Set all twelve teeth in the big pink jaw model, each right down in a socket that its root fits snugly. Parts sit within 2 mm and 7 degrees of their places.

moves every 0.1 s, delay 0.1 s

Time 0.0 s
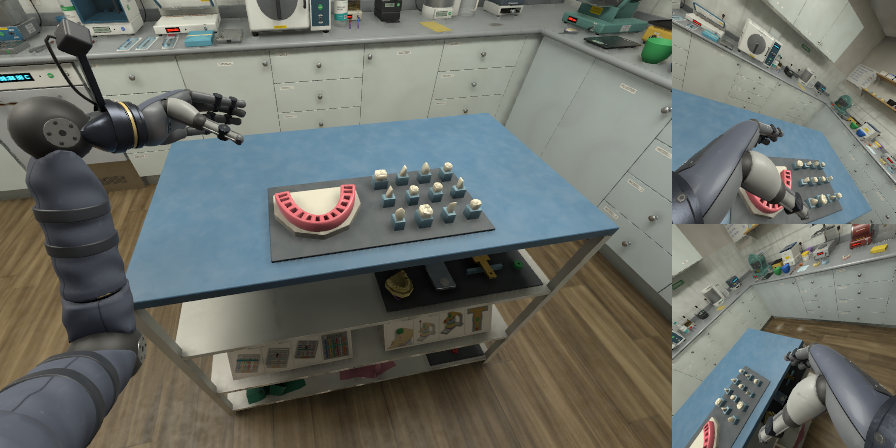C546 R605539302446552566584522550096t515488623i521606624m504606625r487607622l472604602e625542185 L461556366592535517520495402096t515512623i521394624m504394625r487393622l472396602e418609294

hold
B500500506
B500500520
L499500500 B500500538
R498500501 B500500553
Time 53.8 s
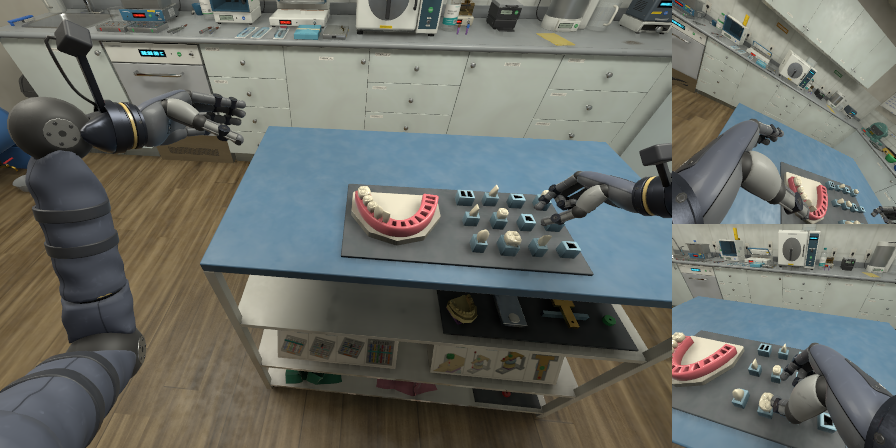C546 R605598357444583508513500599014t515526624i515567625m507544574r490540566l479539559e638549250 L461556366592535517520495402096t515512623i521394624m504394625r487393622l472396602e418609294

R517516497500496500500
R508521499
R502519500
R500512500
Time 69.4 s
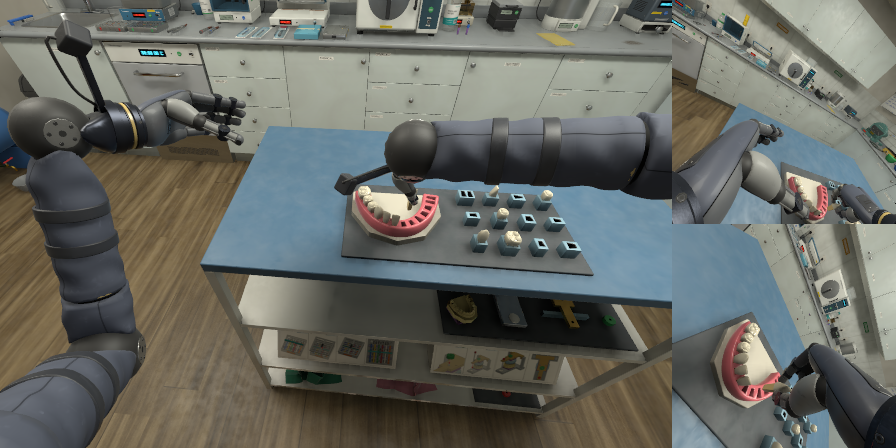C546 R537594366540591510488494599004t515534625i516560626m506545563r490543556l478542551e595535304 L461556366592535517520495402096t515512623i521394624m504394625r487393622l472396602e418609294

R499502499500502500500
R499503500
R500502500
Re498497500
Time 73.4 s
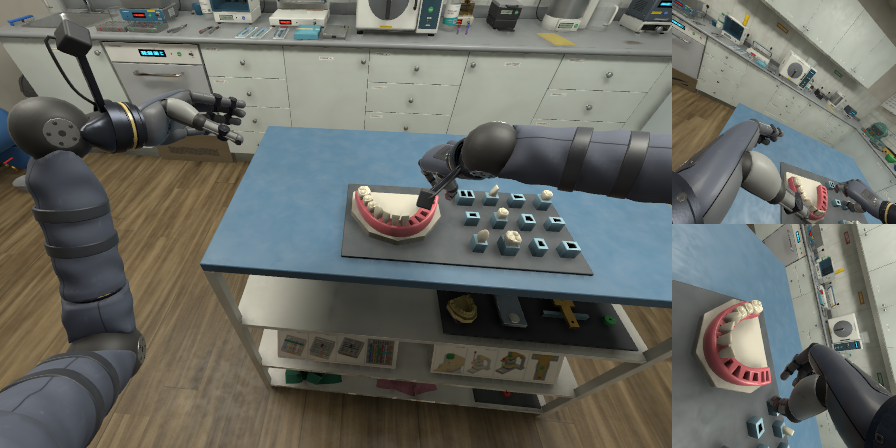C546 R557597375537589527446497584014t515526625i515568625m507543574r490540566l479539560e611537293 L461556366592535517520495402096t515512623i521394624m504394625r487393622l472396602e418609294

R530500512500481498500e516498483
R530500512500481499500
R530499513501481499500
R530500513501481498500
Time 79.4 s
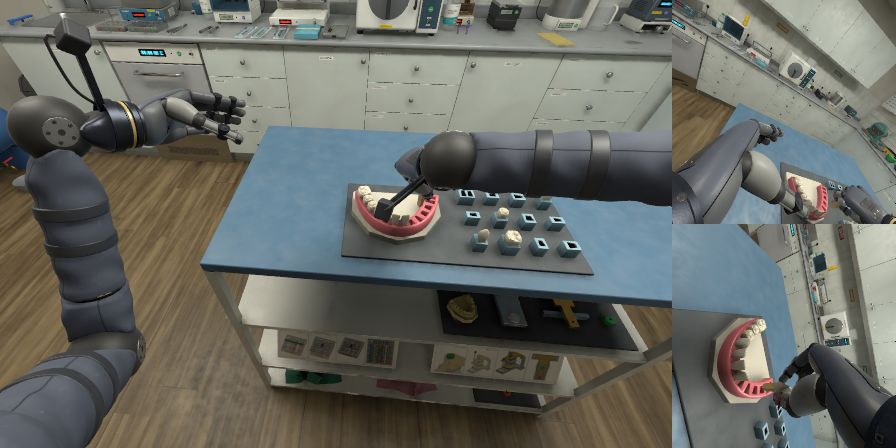C546 R542594367544586526458494590003t514535624i516561625m507545563r490543556l478542551e603535299 L461556366592535517520495402096t515512623i521394624m504394625r487393622l472396602e418609294

R497502499
R499504500
R500503500499501500500
Rt502509497
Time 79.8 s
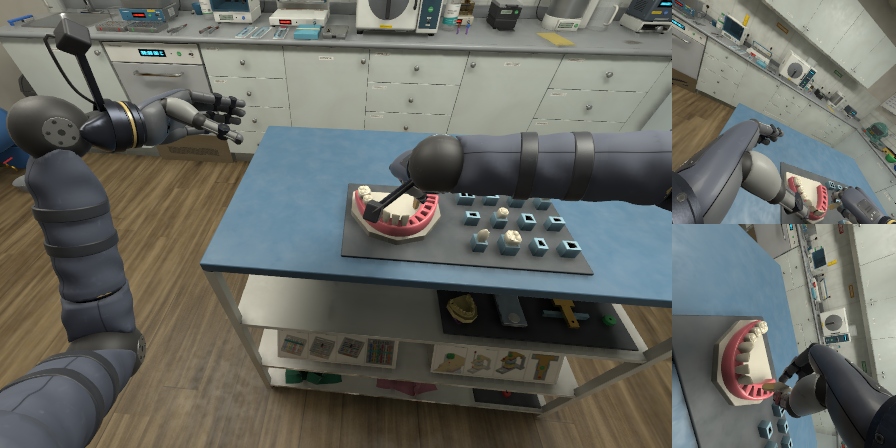C546 R541595367545586525459495591003t514535624i516561625m507545563r490543556l478542551e601536300 L461556366592535517520495402096t515512623i521394624m504394625r487393622l472396602e418609294

R500500500500500500500
Re499497500
hold
hold
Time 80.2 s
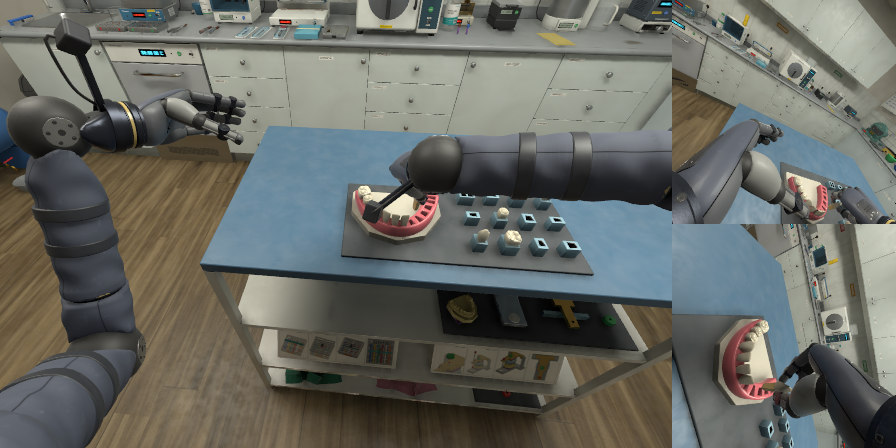C546 R541595367545586525459495591003t515535624i516561625m507545563r490543556l478542551e601535300 L461556366592535517520495402096t515512623i521394624m504394625r487393622l472396602e418609294

R500504499
R500509499
R501514499
R501517499
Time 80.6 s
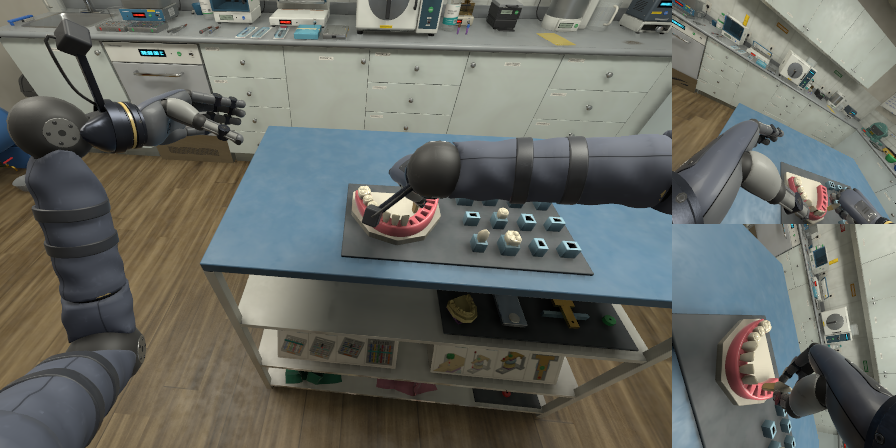C546 R541599367545586525459495591003t515535624i516561625m507545563r490543556l478542551e601537301 L461556366592535517520495402096t515512623i521394624m504394625r487393622l472396602e418609294

R500517500
R500515500
R500513500
R500514499
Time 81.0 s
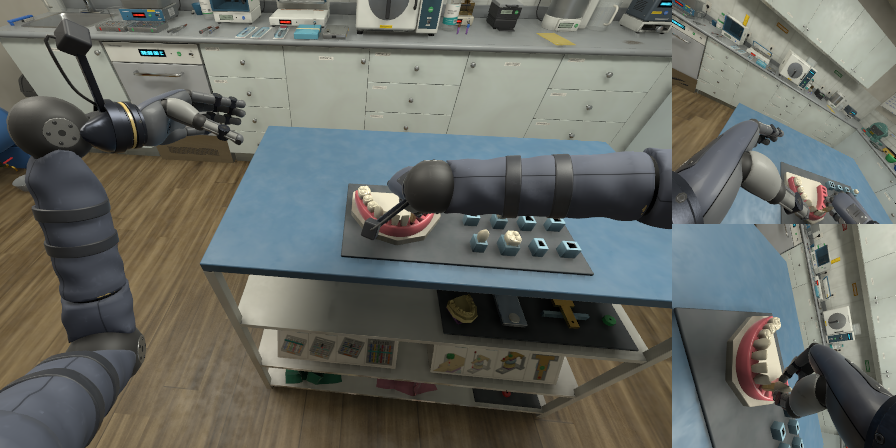C546 R541605367545586525459495591003t515535624i516561625m507545563r490543556l478542551e601540301 L461556366592535517520495402096t515512623i521394624m504394625r487393622l472396602e418609294

R500513500e498506502
R500513500t501506498i501494498e497503502
R500510500t500502499i500498499e499503501
R500506500t500499500i500501500
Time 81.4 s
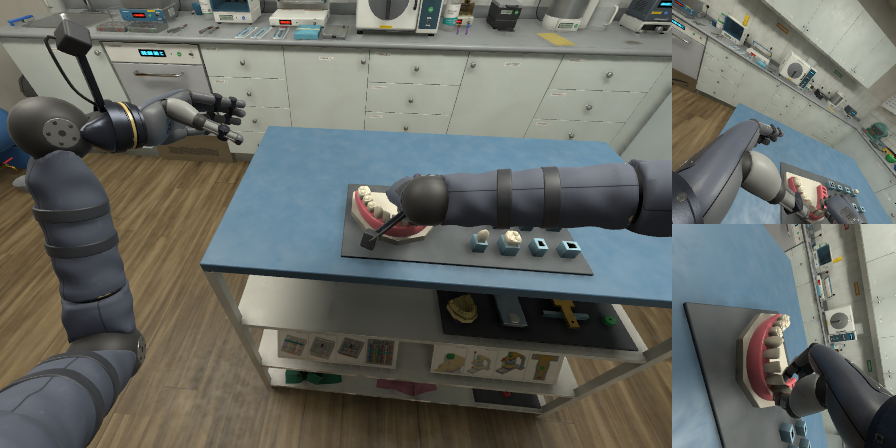C546 R541611367545586525459495591004t515534624i515561625m507545563r490543556l478542551e600543302 L461556366592535517520495402096t515512623i521394624m504394625r487393622l472396602e418609294

Rt500498500i500502500
Rt500497500i500503500
Rt500496500i500504500
Rt500494500i500504500m500500502r500498504l501498503
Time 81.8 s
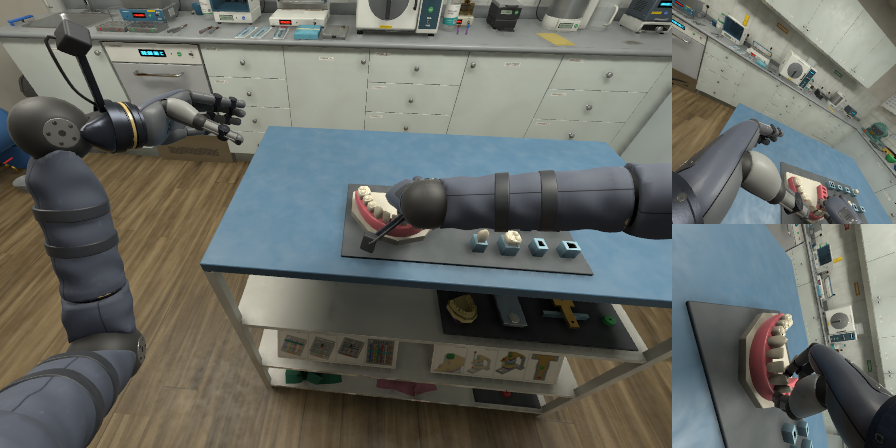C546 R541611367545586525459495591009t515531624i515564625m507545563r490543556l478542551e600544302 L461556366592535517520495402096t515512623i521394624m504394625r487393622l472396602e418609294

Rm500498507l500499503
R500495499m499499509r500498507l500499504
R500488499m499499507r500500504l500499502
R500478500m500500502r500500503l501497504
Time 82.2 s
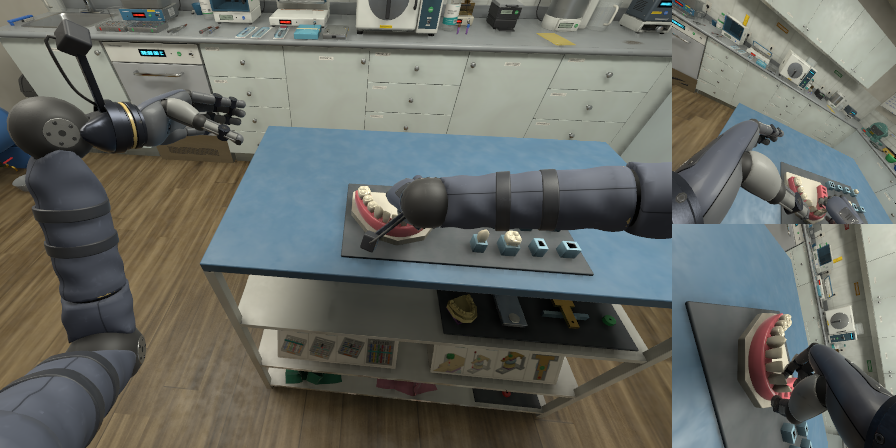C546 R541609366545586525459495591014t515527624i516567625m506543571r490541562l478541555e601543302 L461556366592535517520495402096t515512623i521394624m504394625r487393622l472396602e418609294

R501472500t500498500i499502500m500500502r500500502l501498503
R506474498500503500500m500500502r500500502l501499503
R514479497499506500500r500500502e505486494
R525488496499510500500r500500502e509490492
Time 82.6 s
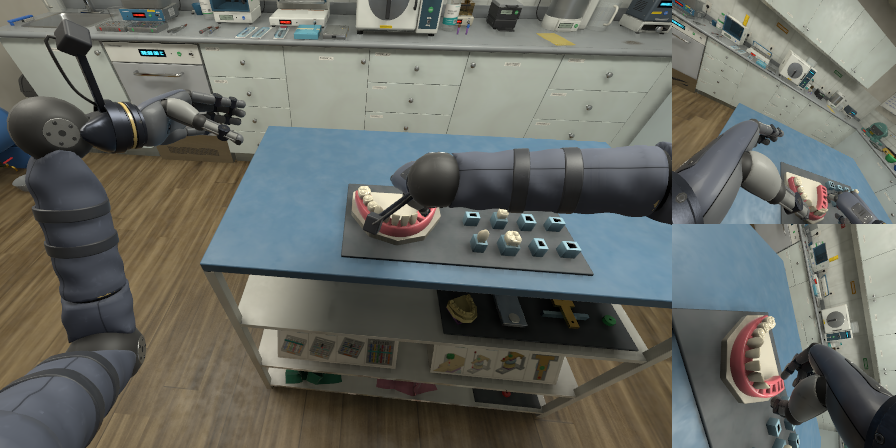C546 R544599366546586523463495593016t515525624i515570625m506543573r490541564l479538558e603537300 L461556366592535517520495402096t515512623i521394624m504394625r487393622l472396602e418609294

R534495494498514500500l500501501e513495490
R541499492498517500500r500499501e514498489
R544499492498518499500
R543500492498518499500
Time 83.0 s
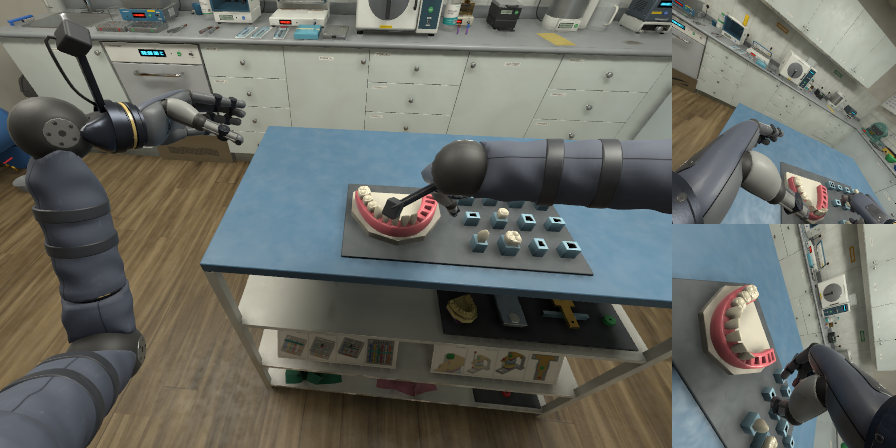C546 R560597362550586510485497599017t515525624i515570625m506543574r490540566l479539559e609536295 L461556366592535517520495402096t515512623i521394624m504394625r487393622l472396602e418609294

R541500493498517499500
R534504494498514499500
R526508495499511499500
R515515497499507499500e502504499
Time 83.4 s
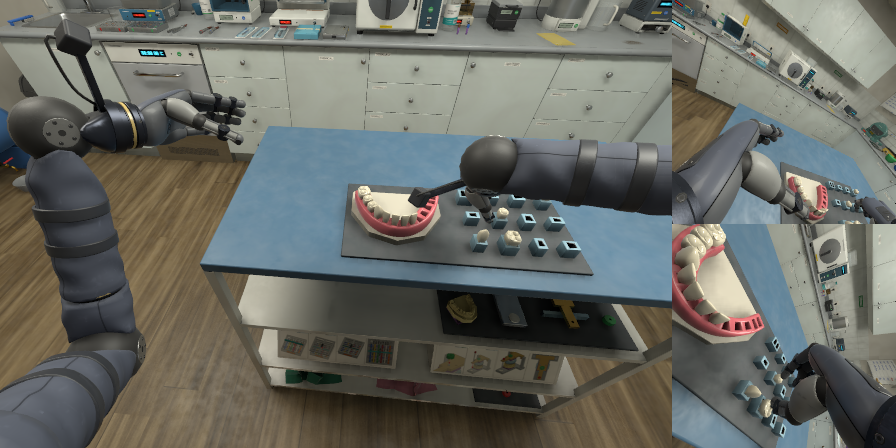C546 R574598360551586498505500600017t515525624i515570625m506543574r490540566l479539559e613537292 L461556366592535517520495402096t515512623i521394624m504394625r487393622l472396602e418609294

R507520499
R502517500500501500500
R501512500
R500506500
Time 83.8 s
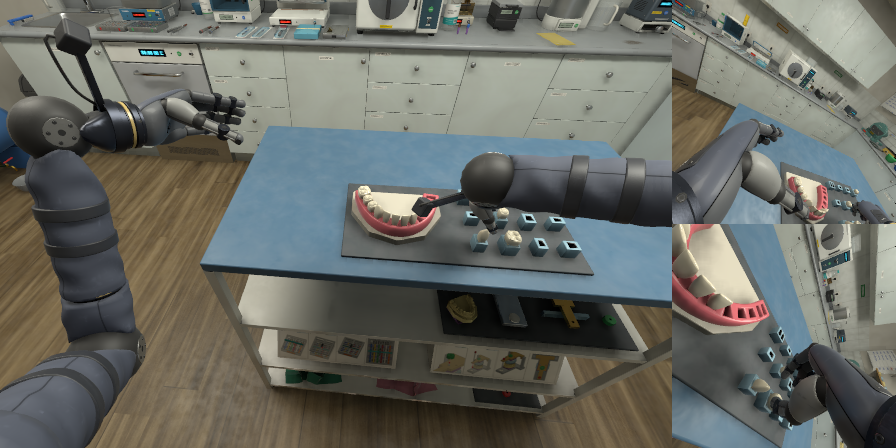C546 R577605359551586495509500600017t515525624i515570625m506543574r490540566l479539559e614540291 L461556366592535517520495402096t515512623i521394624m504394625r487393622l472396602e418609294

hold
hold
hold
R500506500
R500513500
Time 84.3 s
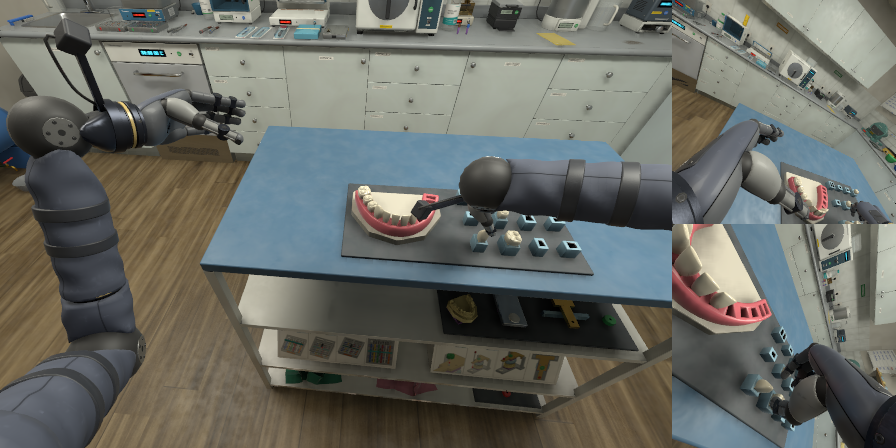C546 R577607359551586495509500600017t515525624i515570625m506543574r490540566l479539559e614541292 L461556366592535517520495402096t515512623i521394624m504394625r487393622l472396602e418609294

R500518500
R500517500t500503500i500497500
R500514500t500504500i500496500
R500509500
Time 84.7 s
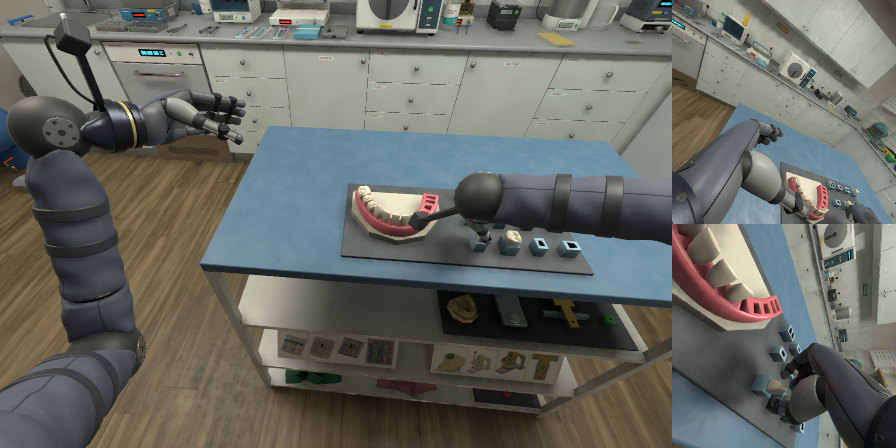C546 R577614359551586495509500600014t515527624i515568625m506543574r490540566l479539559e613545293 L461556366592535517520495402096t515512623i521394624m504394625r487393622l472396602e418609294

R500504500t500503500i500496500
Rt500503500i500496500
Rt500503500i500496500
Rt500503500i500496500
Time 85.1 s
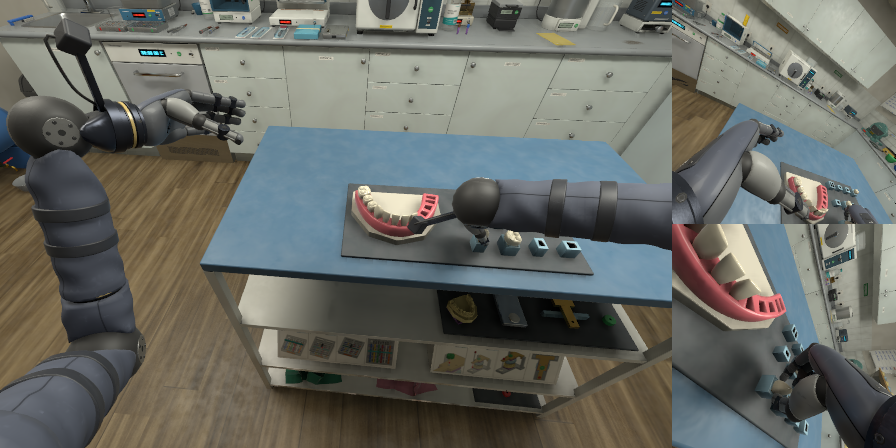C546 R577615359551586495509500600009t515530624i515564625m506543574r490540566l479539559e613545293 L461556366592535517520495402096t515512623i521394624m504394625r487393622l472396602e418609294

Rt500499500i500499500
Rt501503499i501496499r500500499
Rt501508498i501492498m500500498r500500497l500500498
Rt501512497i501490497m500500497l501500497
Ri501490497m500500497r500500497
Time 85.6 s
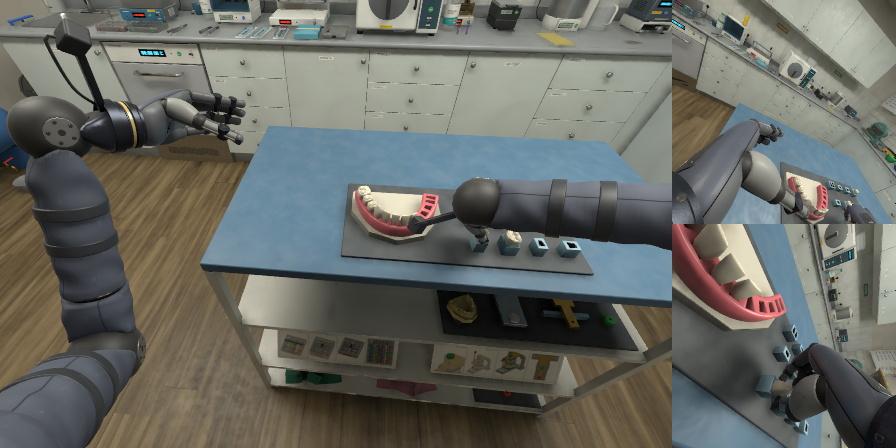C546 R577615359551586495509500600008t515530624i516562625m506543573r490540565l479539559e613545293 L461556366592535517520495402096t515512623i521394624m504394625r487393622l472396602e418609294

R500494499t501511497i502489497m500500497r500500497l501501497
R499486500m500500497r500500497e500490499
R499475500m500500497r500500497l500500498e500484498
R499467500m500500497r500500497l500500498
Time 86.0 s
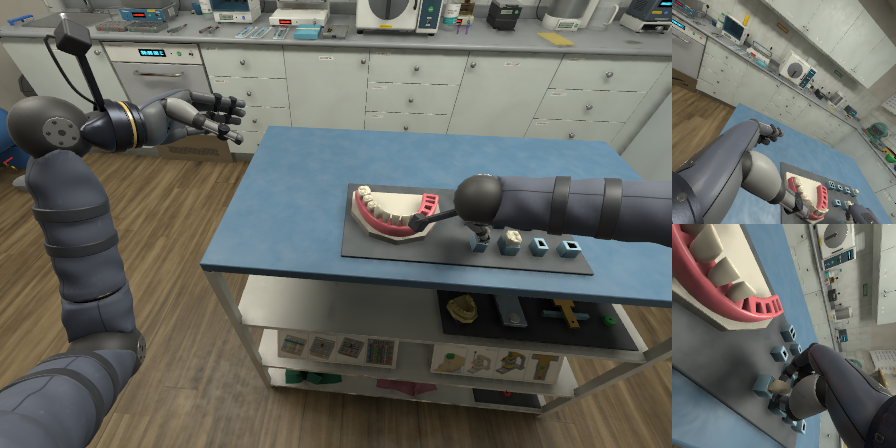C546 R577612359551586495509500600006t515531624i516562625m506543569r490540561l479540555e613542292 L461556366592535517520495402096t515512623i521394624m504394625r487393622l472396602e418609294

R497464500500498500500
R493466502500494500500m500500497r500501497l500501498
R486474504500489500500
R479482506500485500500
